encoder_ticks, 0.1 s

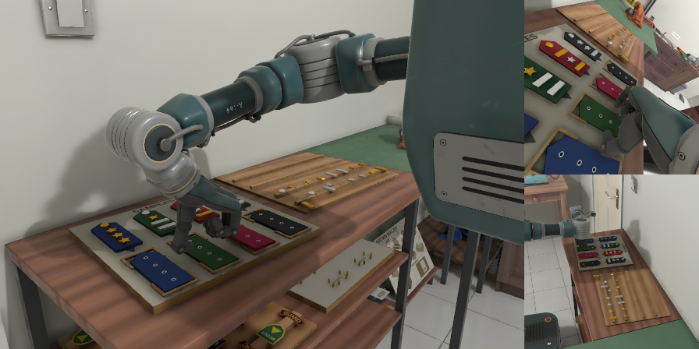R joints 83 -3 -102 88 -99 114 3, 434 84 879, 7 2 -100, 2 -100 -1, 31, tips 16 15 108, 16 79 109, 6 43 74, -10 40 66, -21 39 59. Torso joints 687. Base. Camera -37 399 1175, 70 -65 -30, -68 -73 -1
2995,2014,887,3054,919,3351,2078,31,16,15,108,16,79,109,6,43,74,-10,40,66,-21,39,59,687,0,0,2048

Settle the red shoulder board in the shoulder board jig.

3001,2015,893,3058,926,3357,2079,32,15,15,108,16,79,109,6,43,74,-10,40,65,-21,39,59,687,0,0,2048
